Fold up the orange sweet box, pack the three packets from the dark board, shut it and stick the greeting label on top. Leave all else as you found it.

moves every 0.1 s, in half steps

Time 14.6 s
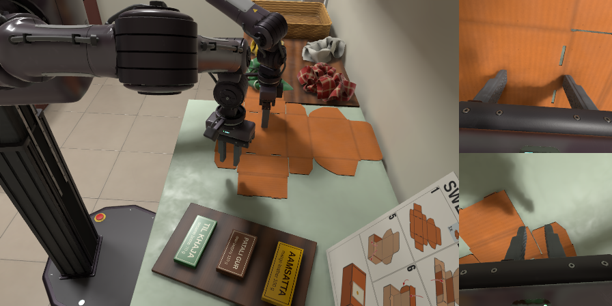C542 R501649404500600500408500540020e477544343 L530658465500600500509500600085e469559497

L496512500
hold
L496510502
hold
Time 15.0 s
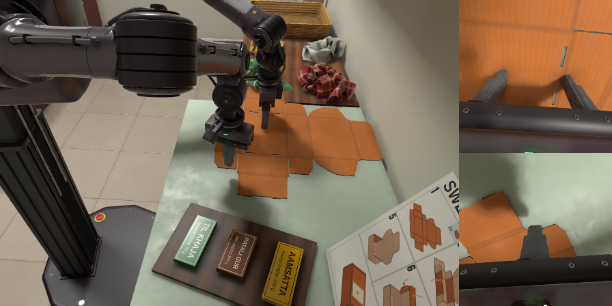C542 R501650404500600500408500540000e477544344 L530659465500600500509500600085e469560496

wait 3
R500500502
R502500502
hold
hold
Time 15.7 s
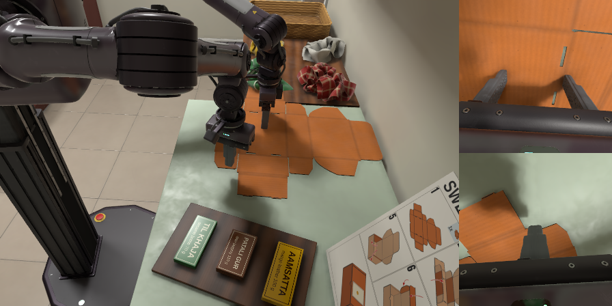C542 R501650404500600500408500540000e477545344 L530659465500600500509500600085e469560496

hold
R498522500 L496514500
R498544500 L496516500
R498542500498500500500
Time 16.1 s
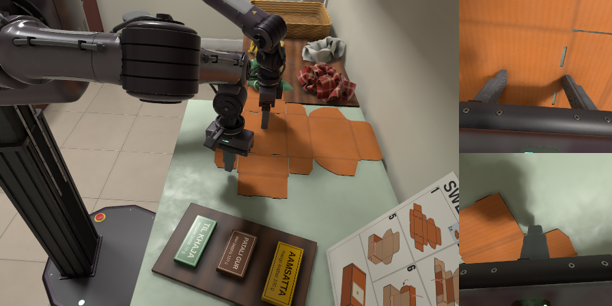C542 R501656404500600500408500540000e478548345 L530659465500600500509500600085e469560496

R500528500e507512518
R500516506
R501506512
R501502514
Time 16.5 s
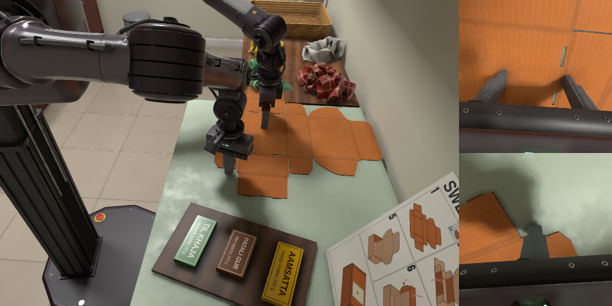C542 R501660405500600499408500540000e479549348 L530659465500600500509500600085e469560496

R503500514
R501490510
R501480510504498500500
R501470514512498499500
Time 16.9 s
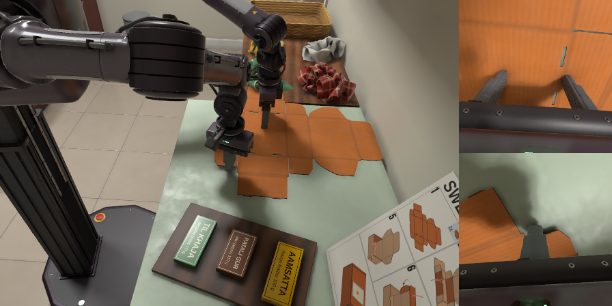C542 R501658406500600499408500540000e479549348 L530659465500600500509500600085e469560496

R503466518518500497500
R503466524524500497500
R504466532528500496500
R504470540524500499500
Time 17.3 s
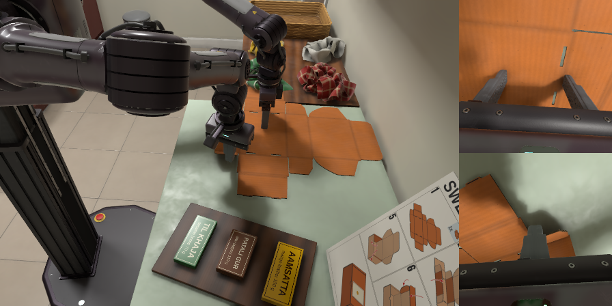C542 R502650410502599517408495539000e475547339 L530659465500600500509500600085e469560496

R505476548516500499500e500496502
R506488560502500500500
R506496568492500500500
R506512570492500500500 L496516502
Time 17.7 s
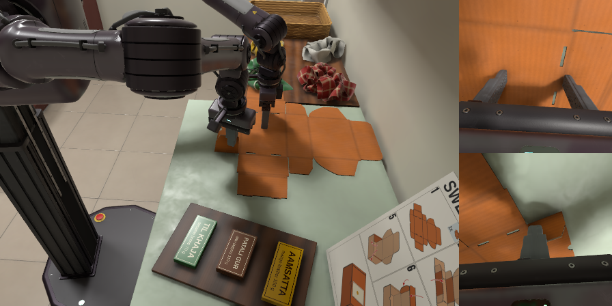C542 R503648423502598517408495539000e478547346 L530659465500600500509500600085e469560496

R506528568494500500500
R503542554
R502542534e509522548
R500502496498500500500e501492510
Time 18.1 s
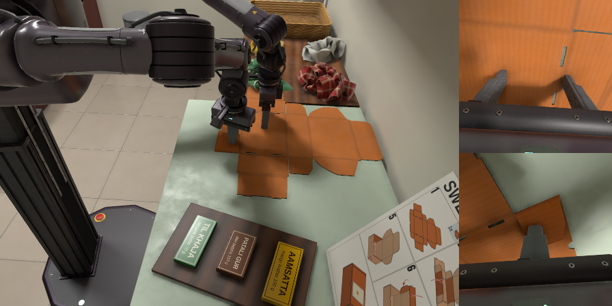C542 R504656433501599515408495539000e482551360 L530659465500600500509500600085e469560496

R496454462494500500500e492466472
R495430442488500501500
R492430440482504503530
R495446456486526505500
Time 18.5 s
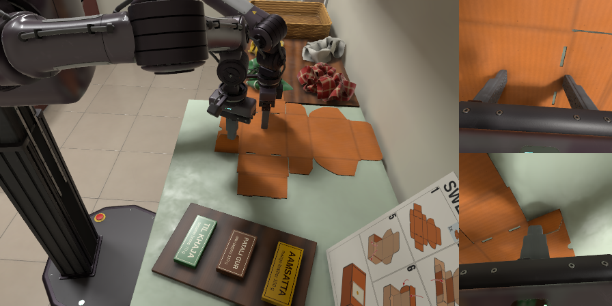C542 R503643422501600507409498541000e480542354 L530659465500600500509500600085e469560496

R494468474494548508500
R493486488503560510500
R494496498506564508500e496514474 L496516500500500500500
R496500502510566507500
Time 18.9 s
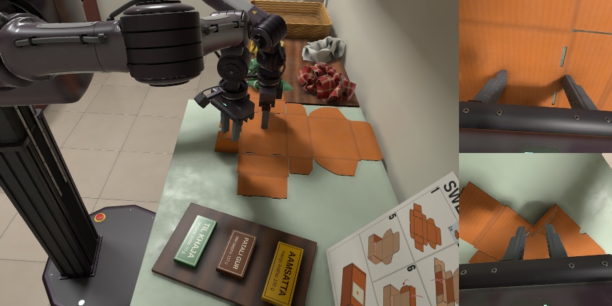C542 R502638419498600509439491579030e479543349 L530659465500600500509500600085e469560496

R496500504510566507500
R496498502510566507500
R496498504510566505500e492520470
R496500504512566505500
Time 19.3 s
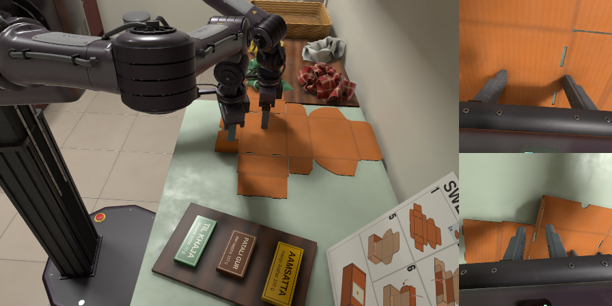C542 R501638419499599517479483596030e477548342 L530659465500600500509500600085e469560496

R498500504512562505500
R498500500506538506500
R500498500502512502500
hold
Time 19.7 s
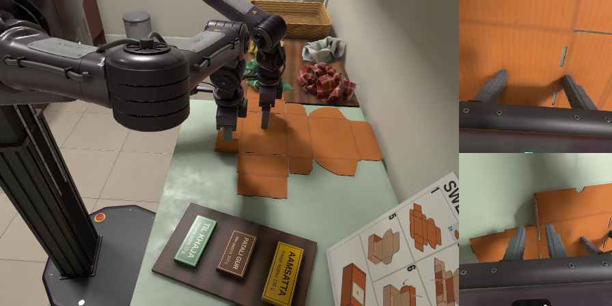C542 R501638420502597523509477597030e475552337 L530659465500600500509500600085e469560496

R500500502
hold
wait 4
R500526508496502500500 L498508500
R501550516492502500500e518514541 L498500500500502500500
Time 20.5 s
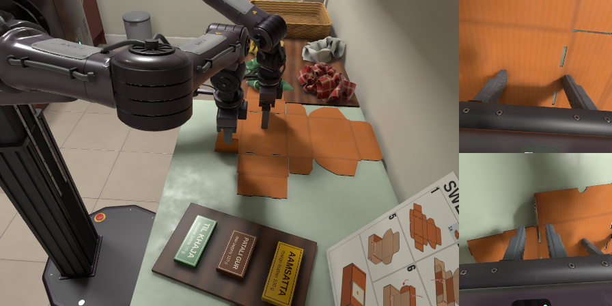C542 R501642421502598521510479597030e476553339 L530659465500600500509500600085e469560496

R501556516 L498492500
R499548512498500500470 L496482502
R496528504 L496476500
L494478498
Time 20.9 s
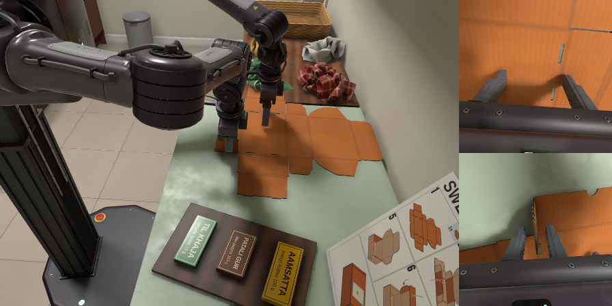C542 R501651423501598519510481598030e478556344 L530656465500600500510500599085e469558498

R496498500 L496486498
L498494500
hold
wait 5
R498500498
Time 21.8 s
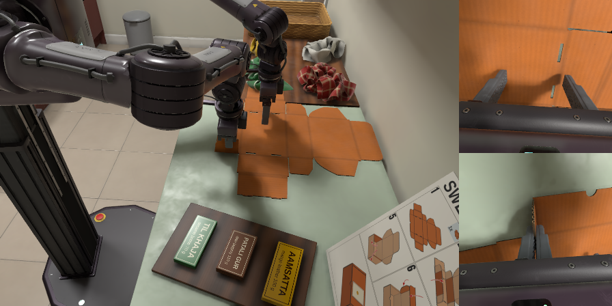C542 R501650423502598519510481598002e478556344 L530655465500600500510500599085e469557498

hold
hold
R496500494 L496500496
R493500488 L493502490500498500500
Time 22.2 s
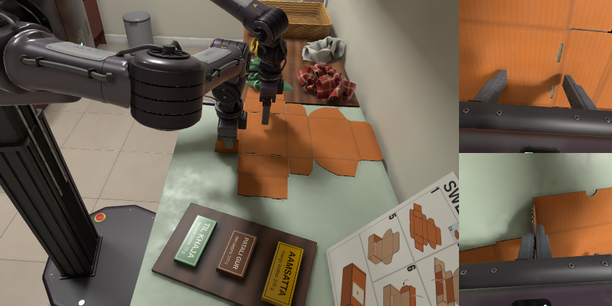C542 R501650423502598519510481598002e478556343 L530655465500600500510500599085e469557498

R491500481500498498500 L487502483
R488500473 L481502475500496500500
R484500465498494500500 L472502474500494500500
R478500463498492500500 L466502474500492500500
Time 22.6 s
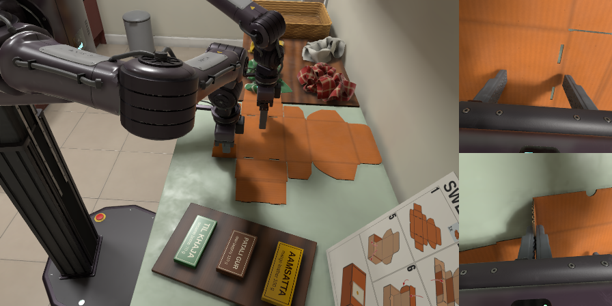C542 R499650418502598519508481598002e476556338 L528655461500600500508500600085e469558498

R474500465500490500500 L459500476500490500500
R472500470500488500500e486492473 L451502481500488500500
R471500476498486500500 L449502487500486500500
R471500482498486500500 L449502493500486500500
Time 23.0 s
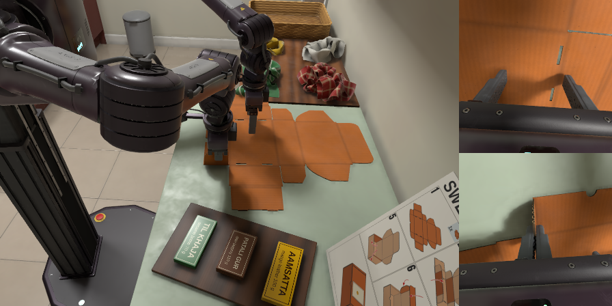C542 R493650410500598519498481598002e472555331 L517656455500600501498499600085e467558503

R473500486500488500500 L454502497498488500500
R475500491500490498500 L460502498498490500500
R482500495500492500500 L470502500500492500500
R488500497500494500520 L478502501500494500500
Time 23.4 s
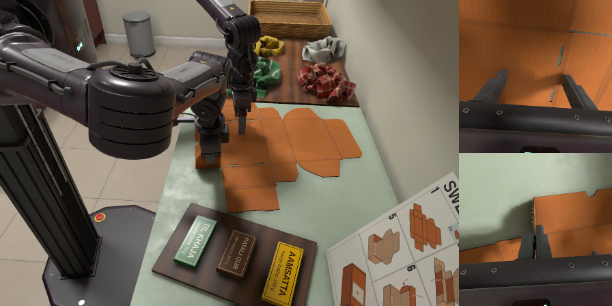C542 R488650407498598519491481598002e470555328 L509657455500600500490500599085e465560508

L488508503
L496512500
L498514500
R498494500 L498512500
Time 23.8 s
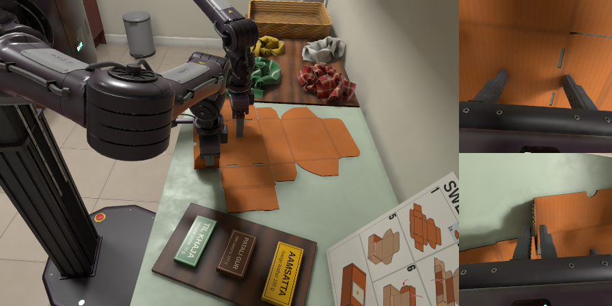C542 R488650407498598519490481598019e470555328 L508659455500600500489500599085e465561508

R500464496
R503436488500496500478
R517440483496478498500
R535460480494460496500e505468512
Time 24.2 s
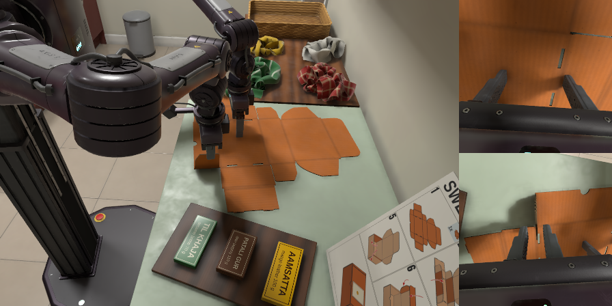C542 R489641405498598519486481597022e468550326 L508659455500600500489500599085e465561508

R547484481494446494500e511472521
R553500481492438492500e518480531
R555506479492434492500e520484537
R557504481492434492500
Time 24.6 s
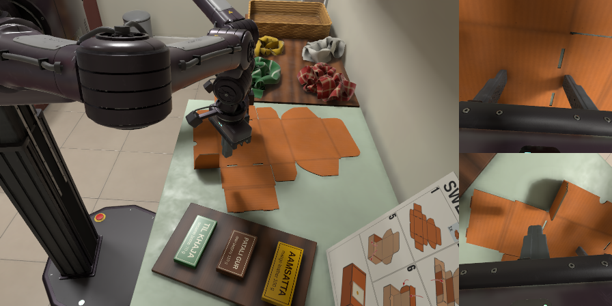C542 R501639400496599511441489580000e471545331 L508659455500600500489500599085e465561508

R557504481491434490500
R557506481491434490500
R565512480492434492500
R573520482492438492500e521494549
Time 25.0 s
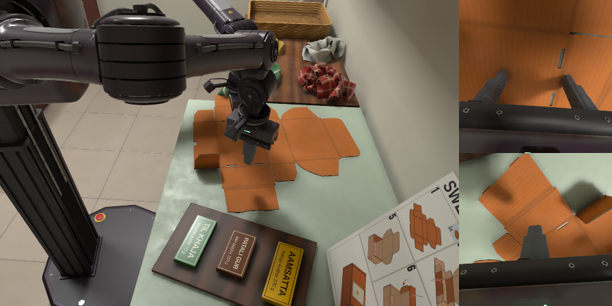C542 R515641395498600503409497541000e475543339 L508659455500600500489500599085e465561508

R576532490496458494500e523506555
R578542495498478496500e526522561
R576548498498490498500
R568546502
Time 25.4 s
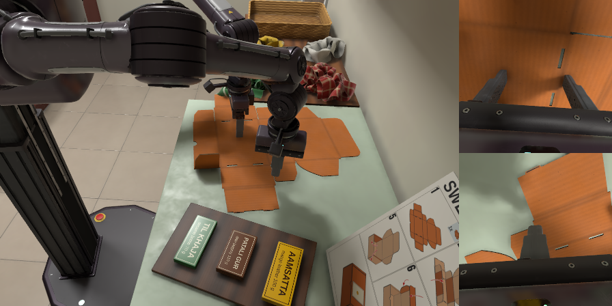C542 R533650394500600500402500520000e480546352 L508659455500600500489500599085e465561508

R540528504
hold
hold
hold
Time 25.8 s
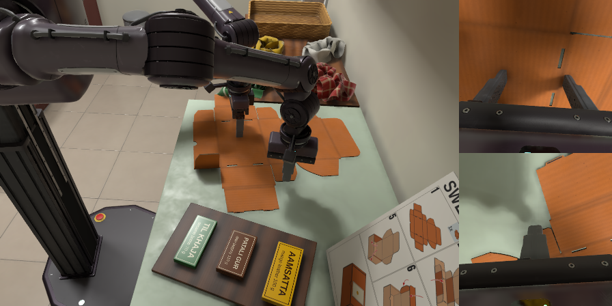C542 R538653394500600500402500520000e481550356 L508659455500600500489500599085e465561508

R496514494500502500500 L498512502
R495528490500504500500 L498516502
R496528492e502530500
R500520498e504528502 L498518502
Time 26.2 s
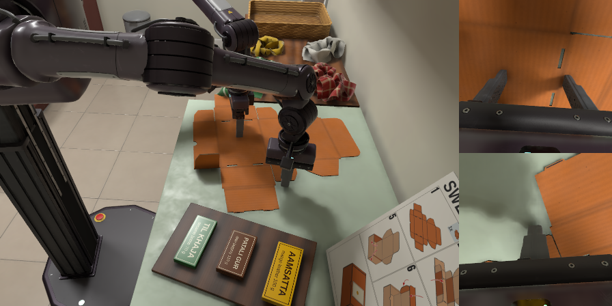C542 R537658392500600500402500522000e481553356 L508659455500600500489500599085e465561508

R498514506
R499506514
R499502516
R499502514
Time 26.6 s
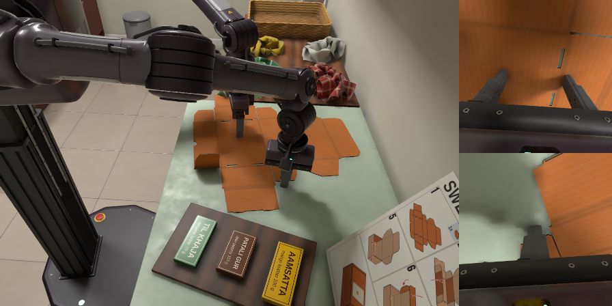C542 R537660394500600500402500522000e482556357 L508659455500600500489500599085e465562508

R497492512502500500500
R499480510504500500500
R497470512510500501500
R497466516518500501500
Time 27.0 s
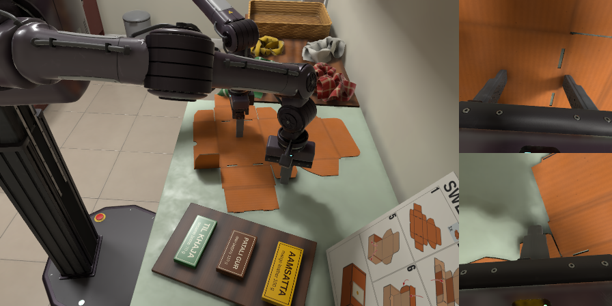C542 R537656395500600503403500523000e481554355 L508659455500600500489500599085e465562508

R497468524524500503500
R496468530526498502500
R496472532520500503500
R496476538514500501500
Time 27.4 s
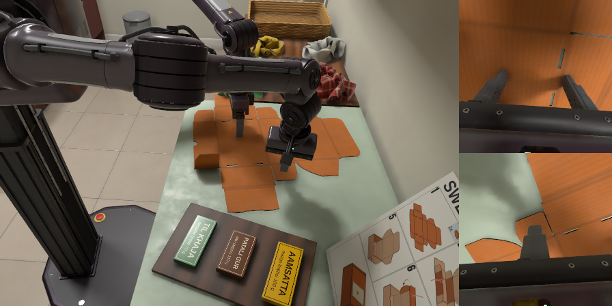C542 R536649401499598519403494522000e480553349 L508659455500600500489500599085e465562508

R495484552502500500500
R494494562492500500500
R492512569490500501500
R494528566494500498500
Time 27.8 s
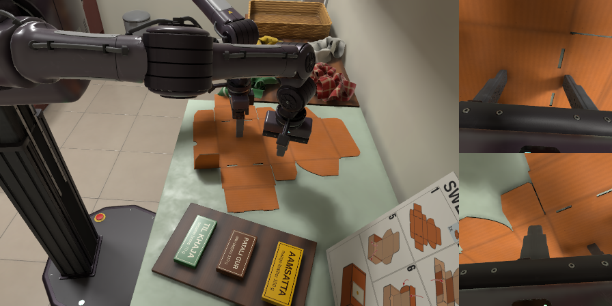C542 R535649414498598517403495522000e482553358 L508659455500600500489500599085e465562508

R495540552e507520556
R496540534498500500500e505524546
R500502496496500500500e501498510 Le500506494
R502454460494500498500
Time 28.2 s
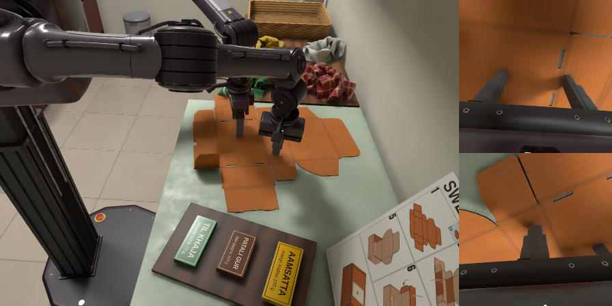C542 R534655421498599515402495522000e483556365 L508659455500600500489500599085e466561508

R506426438486500497500
R500430430480500499500
R487450417482500499500
R470478398488500501500
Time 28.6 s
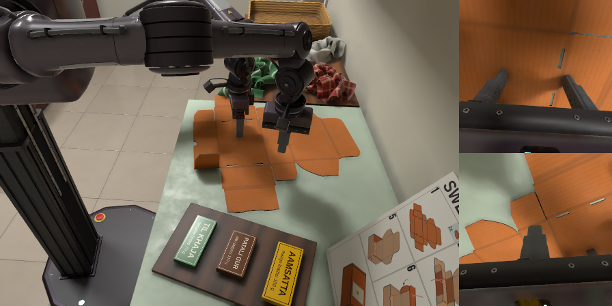C542 R534640405501600503402500522000e481545357 L508659455500600500489500599085e466561508

R457498386494500500500
R453510389e464490404
R452520393
R450532403
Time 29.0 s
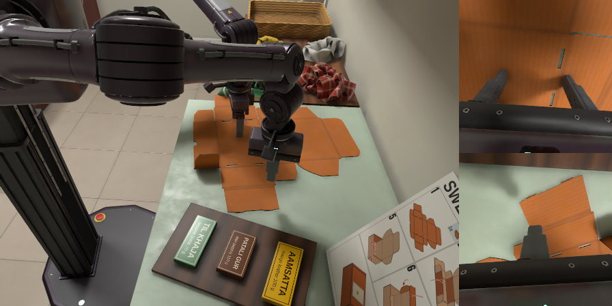C542 R524642380501600501402501522000e473543335 L508659455500600500489500599085e465561508

R453562425
R459584452
R475560479
R494518496
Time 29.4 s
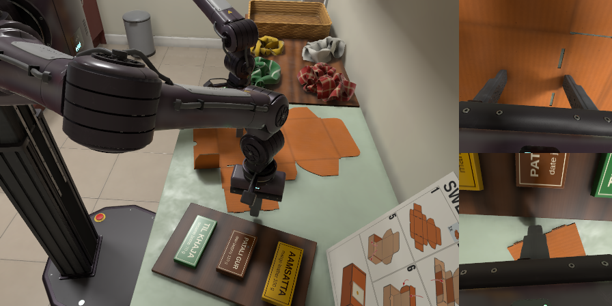C542 R516656368500600501402500522000e468550325 L508659455500600500489500599085e465561508

hold
hold
hold
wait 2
R502498502
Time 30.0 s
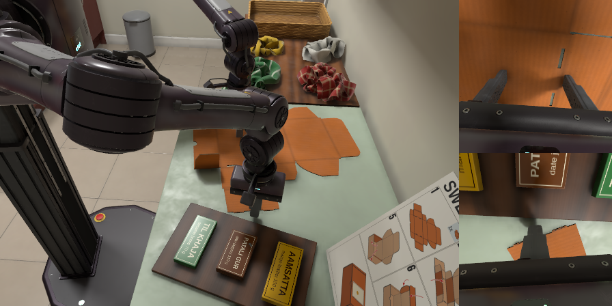C542 R516656368501600501402500522000e468550325 L508659455500600500489500599085e466561508

hold
hold
R498500502
hold
R511500515
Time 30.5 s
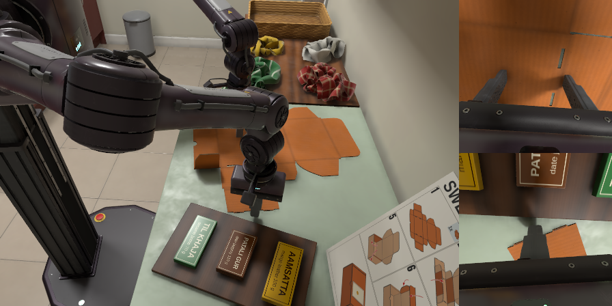C542 R517656368501600500402500522000e468550325 L508659455500600500489500599085e466561508

R535500542e533498550
R550500561
R554500565
R552500563
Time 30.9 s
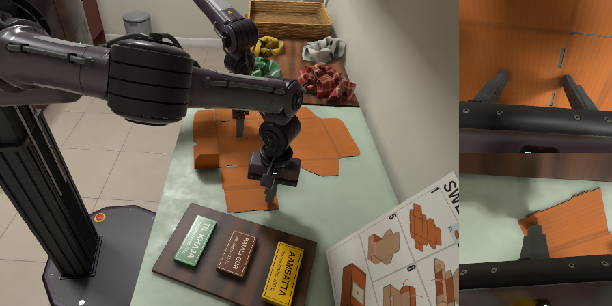C542 R527656381500600500402500522000e475550338 L508659455500600500489500599085e466561508

R550500561498500500500
R545502557
R539506548500500500500
R524510531
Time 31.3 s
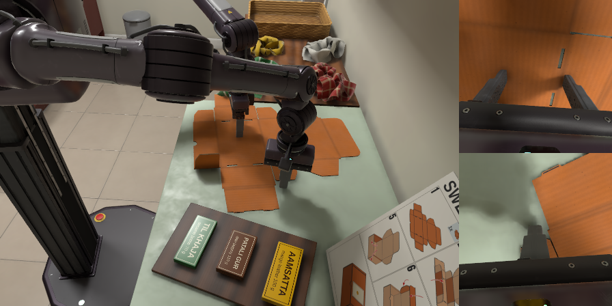C542 R537657392499600500402500522000e481554354 L508659455500600500489500599085e466561508

R511514511
R502514504
R498508508
R497504514
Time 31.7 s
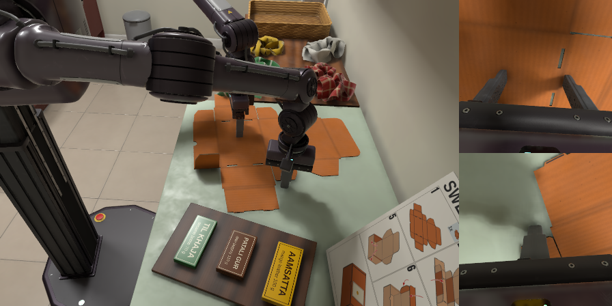C542 R537660394500600500402500522000e482556357 L508659455500600500489500599085e465561508

R497502516
R499504512
hold
hold
R499502510
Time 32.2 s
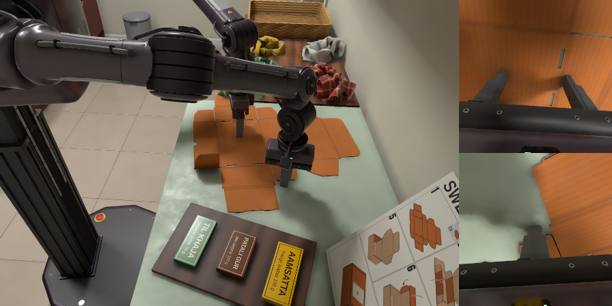C542 R537660395500600499403500523000e482556358 L508659455500600500489500599085e466561508

R499498510
R499490512
R497480512504500500500
R497472516512500501500
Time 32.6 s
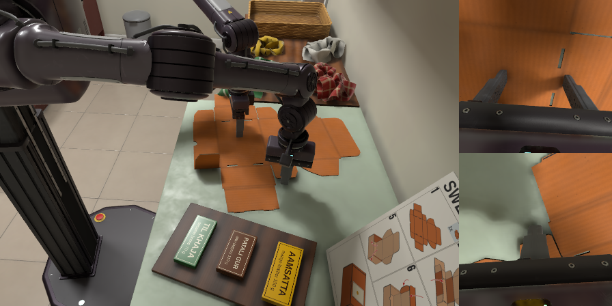C542 R537657395500600500403500523000e482555358 L508659455500600500488500599085e465561508

R497468520518498503500
R496468526524498503500
R496470530528500502500e492492464
R494472540524500503500
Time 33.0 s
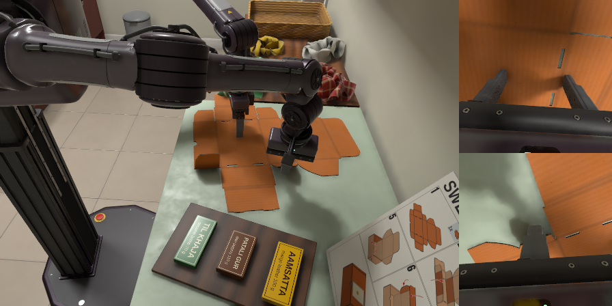C542 R537651398498599515403495522000e480553350 L508659455500600500488500599085e465561508

R493478549514498501500
R494488560502500500500
R492498567492500498500
R492512571490500499500
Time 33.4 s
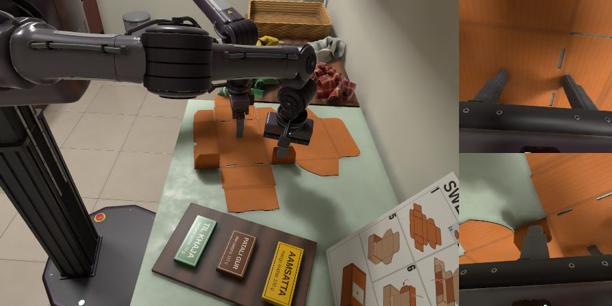C542 R536648410498598518402494521000e481552355 L508659455500600500488500599085e465561508

R494526566494500500500
R495540552
R496542534
R500502496498500498500
